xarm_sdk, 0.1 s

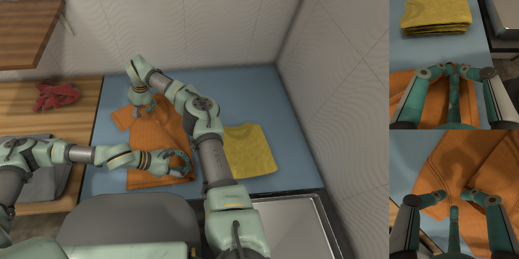R 618 63 33, 4 19 -98, -76 -63 -15, 30, tips 0 -25 146, 20 12 145, -19 11 145. L 353 -127 42, 5 -82 -57, -85 -33 40, 2, tips 0 10 143, 8 -4 142, -7 -4 142. Base. Camera 93 -147 729, 52 -1 -86, -3 -100 0
right.set_servo_cartesian([617.6, 62.7, 33.0, -171.1, 6.8, -49.5])
right.set_gripper_position(182)
right.move_thumb(0.0, -24.5, 145.9)
right.move_index(19.7, 11.5, 145.3)
right.move_middle(-19.3, 11.2, 145.3)
left.set_servo_cartesian([352.9, -126.8, 41.8, 144.8, -45.5, -41.8])
left.set_gripper_position(12)
left.move_thumb(0.0, 9.9, 142.8)
left.move_index(7.7, -4.3, 142.3)
left.move_middle(-7.4, -3.7, 142.0)
base.move(0.0, 0.0, 0.0)

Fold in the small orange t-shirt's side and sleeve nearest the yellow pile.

right.set_servo_cartesian([618.3, 59.9, 31.4, -171.0, 6.1, -49.4])
right.set_gripper_position(91)
right.move_thumb(0.0, -21.5, 145.9)
right.move_index(17.7, 10.5, 146.3)
right.move_middle(-17.3, 10.2, 146.3)
left.set_servo_cartesian([352.9, -127.0, 41.7, 144.7, -45.5, -41.8])
left.set_gripper_position(117)
left.move_thumb(0.0, -10.6, 129.5)
left.move_index(-19.1, 10.7, 120.1)
left.move_middle(18.4, 10.4, 119.8)
base.move(0.0, -0.1, 0.0)
